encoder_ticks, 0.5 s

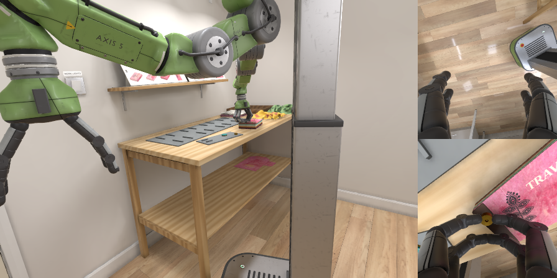R joints 73 24 33 22 29 -102 97, 212 -679 38, -7 7 -99, -75 -66 1, 14, tips 19 -15 130, 18 15 130, -18 5 129, -18 -5 129. L joints 56 -28 81 57 125 142 124, 290 509 195, 0 0 -100, -56 -83 0, 126, tips 18 74 147, 18 -74 147, -18 -74 147, -18 74 147. Torso joints 811. Base. Camera -43 743 324, 32 -91 -25, -95 -31 -7
2882,2318,2427,2301,2376,888,3155,14,19,-15,130,18,15,130,-18,5,129,-18,-5,129,2687,1730,2969,2696,3466,3664,3459,126,18,74,147,18,-74,147,-18,-74,147,-18,74,147,811,0,0,2048

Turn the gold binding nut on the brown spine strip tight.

2893,2314,2482,2229,2434,918,3818,0,18,-2,122,18,-5,118,-18,-12,116,-18,13,116,2687,1729,2976,2693,3461,3670,3455,126,18,74,147,18,-74,147,-18,-74,147,-18,74,147,807,0,0,2048
